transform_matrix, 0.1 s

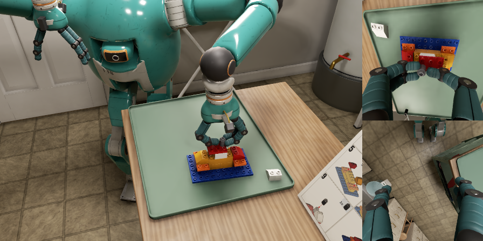R 363 -80 210, 0 0 -100, 0 100 0, 126, tips 0 -75 146, 12 74 147, -12 74 147. L 537 399 81, -3 9 -100, 29 -95 -9, 11, tips 0 16 129, 12 -12 130, -12 -13 130. Base. Camera 1135 403 658, -75 -14 -64, -15 99 -3
right matrix: -1.000 0.001 0.000 0.363 0.001 1.000 0.001 -0.080 0.000 0.001 -1.000 0.210; gripper: 0.126; thumb: 0.000 -0.075 0.146; index: 0.012 0.074 0.147; middle: -0.012 0.074 0.147
left matrix: 0.957 0.289 -0.029 0.537 0.290 -0.953 0.087 0.399 -0.003 -0.092 -0.996 0.081; gripper: 0.011; thumb: 0.000 0.016 0.129; index: 0.012 -0.012 0.130; middle: -0.012 -0.013 0.130
base: 0.000 0.000 0.000

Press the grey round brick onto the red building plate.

left matrix: 0.957 0.289 -0.029 0.541 0.290 -0.953 0.087 0.404 -0.002 -0.092 -0.996 0.087; gripper: 0.036; thumb: 0.000 0.030 0.130; index: 0.012 -0.030 0.130; middle: -0.012 -0.029 0.130
